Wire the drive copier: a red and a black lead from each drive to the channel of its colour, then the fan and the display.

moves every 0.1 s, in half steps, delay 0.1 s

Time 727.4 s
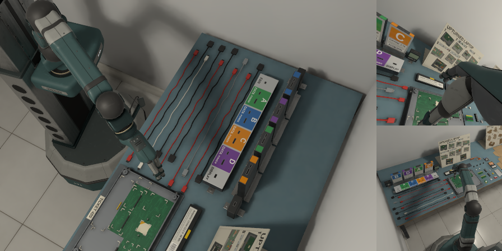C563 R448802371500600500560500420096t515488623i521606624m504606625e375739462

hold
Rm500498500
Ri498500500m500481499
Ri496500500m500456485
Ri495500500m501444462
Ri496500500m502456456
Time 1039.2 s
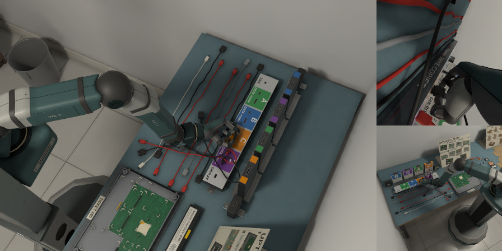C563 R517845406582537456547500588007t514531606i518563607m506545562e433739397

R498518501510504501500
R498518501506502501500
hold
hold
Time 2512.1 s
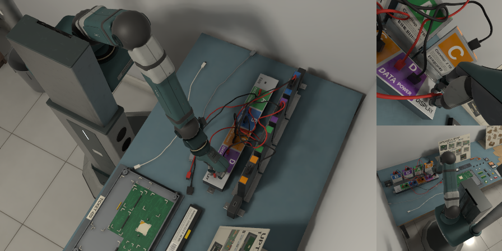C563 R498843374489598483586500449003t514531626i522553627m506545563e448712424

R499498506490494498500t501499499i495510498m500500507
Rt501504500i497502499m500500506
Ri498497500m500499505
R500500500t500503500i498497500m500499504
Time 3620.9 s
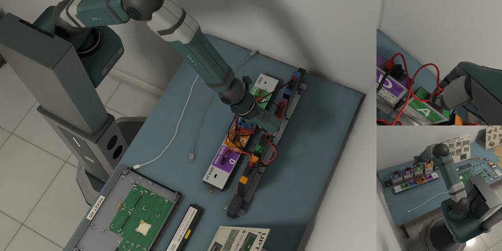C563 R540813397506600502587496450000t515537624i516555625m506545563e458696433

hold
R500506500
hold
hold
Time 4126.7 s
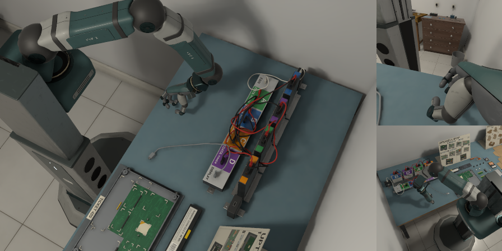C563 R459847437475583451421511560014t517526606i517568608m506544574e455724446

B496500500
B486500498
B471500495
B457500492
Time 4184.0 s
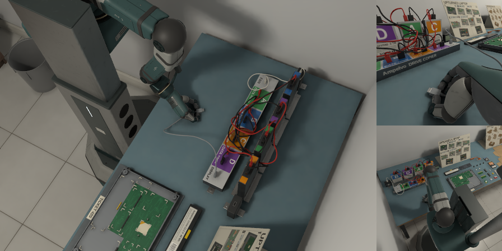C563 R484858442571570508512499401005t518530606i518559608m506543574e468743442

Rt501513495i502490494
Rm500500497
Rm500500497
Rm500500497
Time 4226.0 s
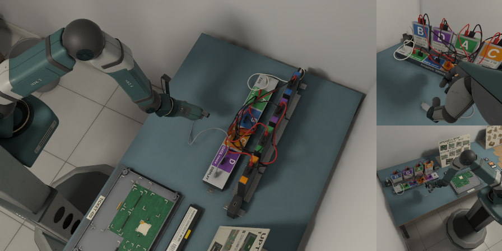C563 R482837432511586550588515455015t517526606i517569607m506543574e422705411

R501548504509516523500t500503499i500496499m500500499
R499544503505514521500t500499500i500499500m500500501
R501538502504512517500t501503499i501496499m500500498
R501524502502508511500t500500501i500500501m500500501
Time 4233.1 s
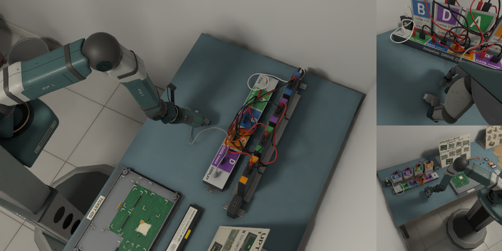C563 R481852434512586549590511458017t517526606i516572609m506544574e428719413

R476438458494498485500
R470434450497506492500
R479458466
R492486488
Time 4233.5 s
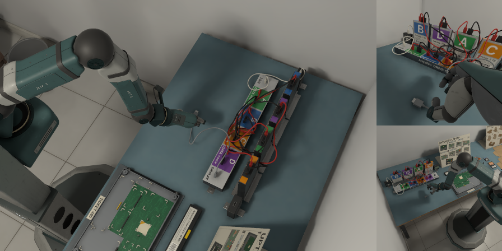C563 R477839425521586546591499459015t517526606i517568608m506544574e424708408

hold
hold
B499500500
B491500497
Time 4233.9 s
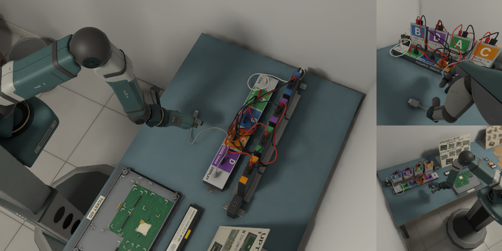C563 R476839425521587545591500459015t517526606i517568608m506544574e424708408

B477500491
B461501483
B450501478
R498498497 B445501478
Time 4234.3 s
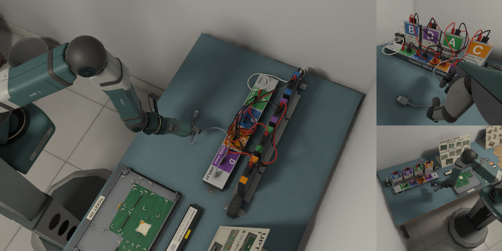C563 R473839410522587545590500455015t517526606i517568608m506544574e419708391

B447501479
B454501481
B467500487
B483500494
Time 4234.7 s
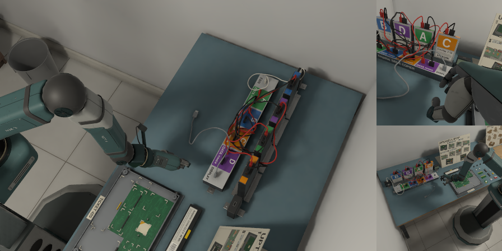C563 R464838383525586543587500450015t517526606i517568608m506544574e411708370

hold
hold
hold
hold
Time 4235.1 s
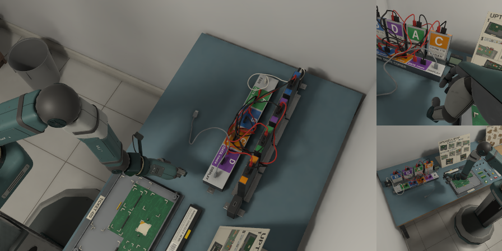C563 R464839381525587543586500450015t517526606i517568608m506544574e410708369

hold
hold
hold
hold
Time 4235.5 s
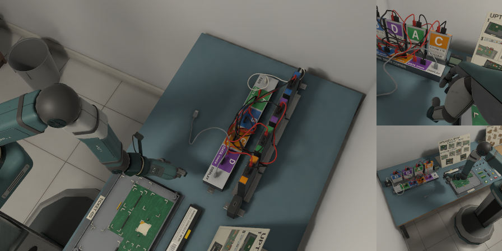C563 R464839380525587543586500450015t517526606i517568608m506544574e410708369

R517508533503496497500t500499500i500499500
R533516567509494495500t500501499i500497499m500500499
R538522583510492494500t500502500i500498500m500500499
R534520584510492494500t500501500i500497499
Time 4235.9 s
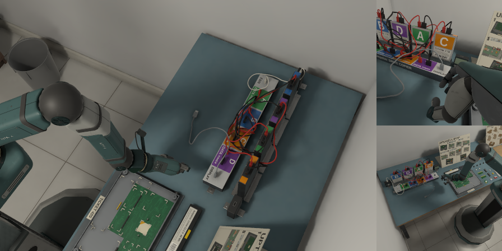C563 R468841389526584547588500452014t517526606i517567608m506544574e412713375

R530518585510492494500i500500501m500500501
R527516587510492494500t500501500i500501500m500500501
R522518588510492494500i500501500
R517518588512492495500
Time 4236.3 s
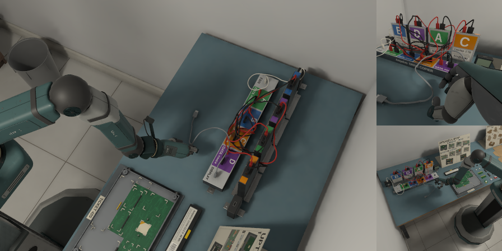C563 R474845408526579555591499458013t517527606i517567608m506543574e413721385

R512516582512494495500
R508514574510494497500
R505512564507494496500t500499500
R503508550506496498500
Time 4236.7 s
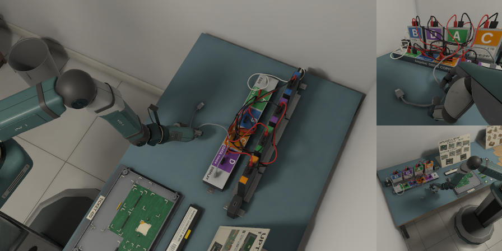C563 R477848425525574562593500462012t517528606i517567608m506544574e412728393

R500504528504498499500
R498502510
hold
hold
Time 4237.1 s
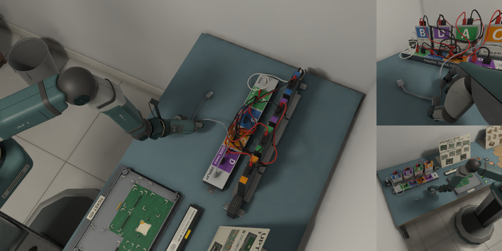C563 R477849430525573564593500464013t517527606i517567608m506544574e411729395

hold
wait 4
R500482500t500499500i500501500
R500464500
R496446495
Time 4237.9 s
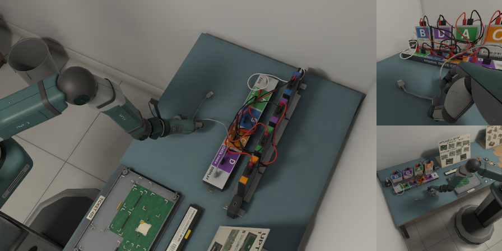C563 R477846430525573564593500464013t517527606i517567608m506544574e411726394

R494438484
R488440452496506501500
R485450421494510502500
R480460405493512504500
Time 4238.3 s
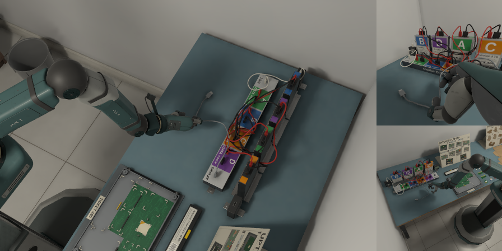C563 R475834423526574562592500461014t517526606i517568608m506544574e408712389

R476470400491512502500
R470476400490512503500
R467478399491512505500
R460478400491514505500
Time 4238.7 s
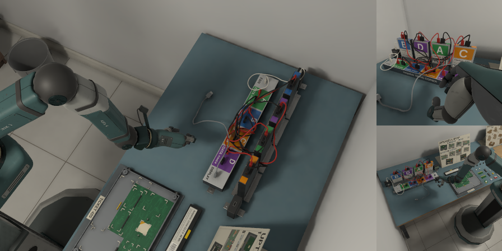C563 R470828401530578555588499453014t517526606i517568608m506544574e406703378

R454480402491514505500
R450478406491514505500
R445478410491512505500
R439478413492514506500
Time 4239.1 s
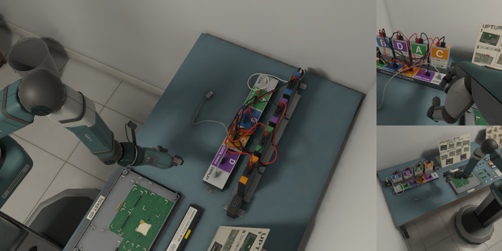C563 R460823381532582547584499445014t517526606i517568608m506544574e402694367

R435478416492514506500
R430476420492514506500
R431478430492512506500
R455488456495508504500
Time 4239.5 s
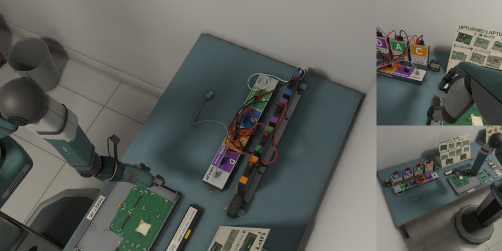C563 R445818364533586540578500437014t517526606i517568608m506544574e396687358

R485496482
hold
hold
R500500500
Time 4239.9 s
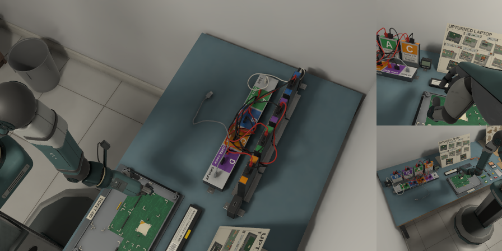C563 R442817360533587538576500435014t517526606i517568608m506544574e395686357

hold
B502500500
B509500500
B519500500
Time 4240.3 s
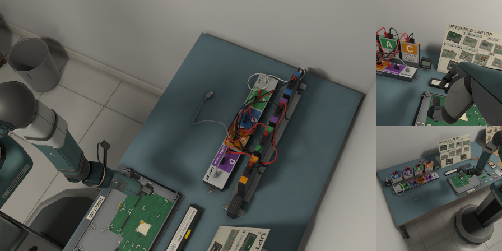C563 R442817360533586538576500435014t517526606i517568608m506544574e395686358

B529500500
B539500501
B547500501
B554500501
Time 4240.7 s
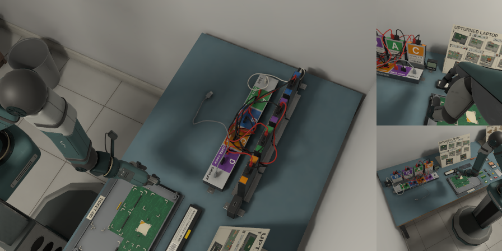C563 R449817372533586538576500435014t517526606i517568608m506544574e403686371

B560500501
B565500501
B568500501
B569500501
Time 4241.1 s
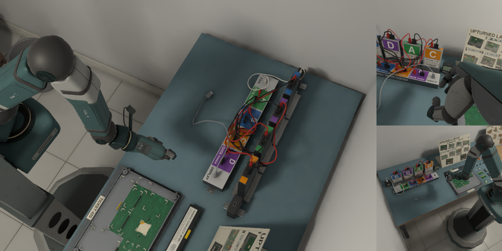C563 R462817395533587538576500435014t517526606i517568608m506544574e417686395

B570500501
B569500501
B566500500
B561500500
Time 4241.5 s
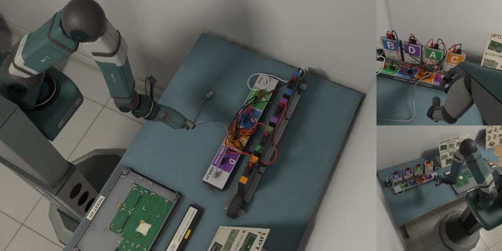C563 R477818421532587538576500436014t517526606i517568608m506544574e432686420

B555500500
B548500500
B540500500
B532500500
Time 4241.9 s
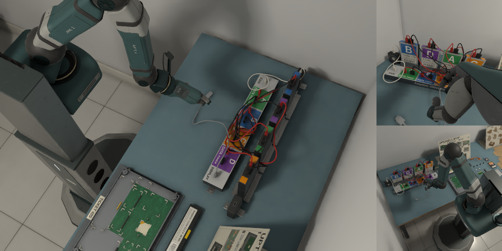C563 R489818440532587538576500436014t517526606i517568608m506544574e443686438

B522500501
B512500500
hold
hold
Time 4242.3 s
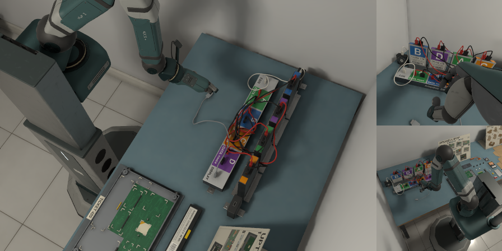C563 R493818447532587538577500436014t517526606i517568608m506544574e446686444

hold
hold
hold
hold
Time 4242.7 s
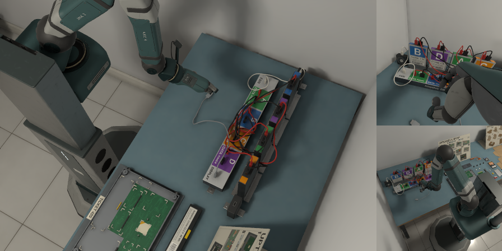C563 R493818447533587538576500436014t517526606i517568608m506544574e446686444

R500538506508506501500i500499500
R499576511517512504500
R496594514519516507500
R489590512518516506500
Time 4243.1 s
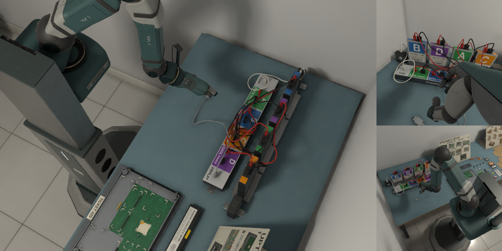C563 R493828449533584543572506431014t517526606i517567608m506544574e455698444

R483580511515514503500
R484570509513512503500
R485556507511510504500
R485542504508508504500
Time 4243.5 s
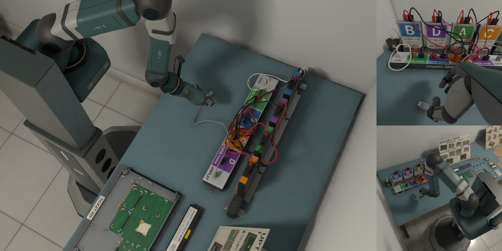C563 R490844451535580549565516426014t517526606i517567608m506544574e464713444

R491524502
hold
hold
hold
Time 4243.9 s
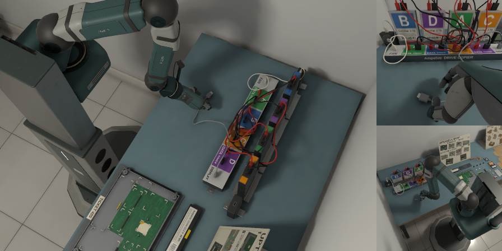C563 R488849452536579550563519425014t517526606i517567608m506544574e465717445

R511522517505502488500
R523544533509502477500
R522548536509500479500
R518536527508500488500
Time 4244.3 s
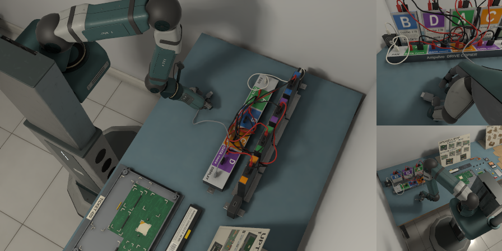C563 R492854456543573553565516425014t517526606i517567608m506544574e468729448

R510518515505500493500
hold
Rt500505500i500495500
hold
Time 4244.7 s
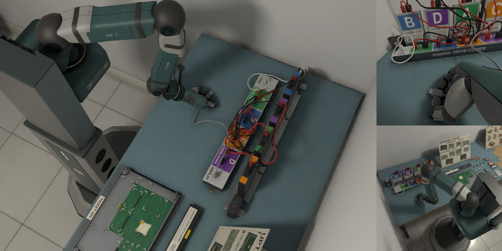C563 R494857459547570555565515426013t517526606i518566607m506543574e469733450

Rt501504500
Rt501502500i501495500
Rt501502500i501495500
Rt500498500
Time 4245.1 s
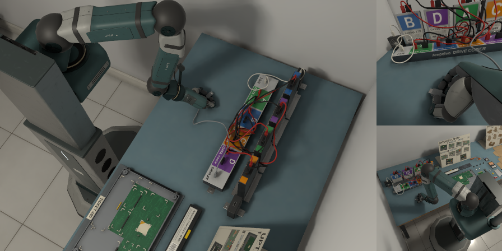C563 R494857458547570555565514426005t518531606i518561608m506543574e469733450

Rt500499500i500500499
Rt500503498i500497498m500501499
Rt501509496i501493496m500500497
Rt501512495i502490495
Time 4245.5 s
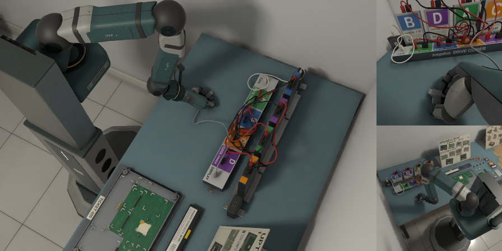C563 R494857458547570554565514426004t518531606i518559607m506543573e469733450

Rm500500497
R500504506i502489495m500500497
Rm501500497
Rm501500497
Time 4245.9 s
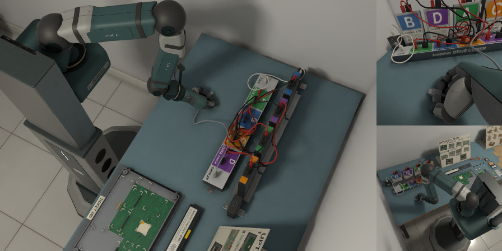C563 R494857459547570555565515426003t518532607i519559607m506543570e469733450

Rm500500497
hold
Ri501489494m500500497
hold
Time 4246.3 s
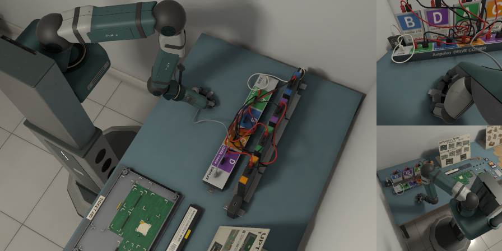C563 R494857459547569555565515426003t518532607i519559608m506543566e469733450

hold
Rt500511494m500501498
hold
hold
hold
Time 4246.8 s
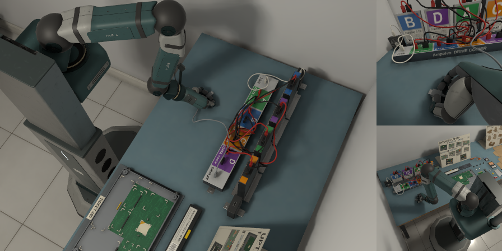C563 R494857459547569555565515426004t518532607i518559608m506544563e469733450

R498504501498498501500
R498502501490492503500
R500500500483484504500
R500500500477482504500
R500498500477480504500
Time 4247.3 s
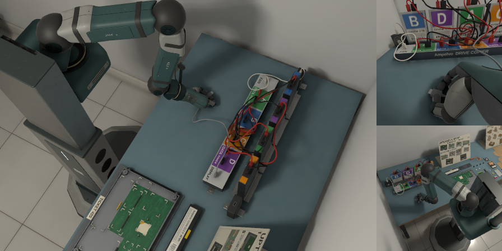C563 R494857459542575552571509430004t518532607i518559608m506544563e469731450

R502496499477480504500t500507496i502492496m500501499
R503496500478480502500t499504497i501494497
R501498502486488502500
R500502500
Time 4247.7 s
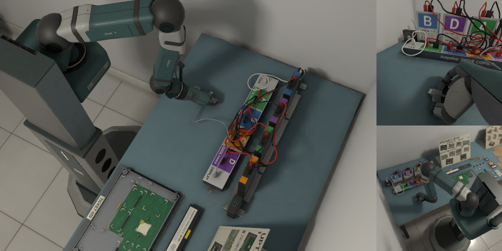C563 R494857458533583544580500440004t518532607i518559608m506545562e468728450

hold
R500500500500500500500
hold
hold
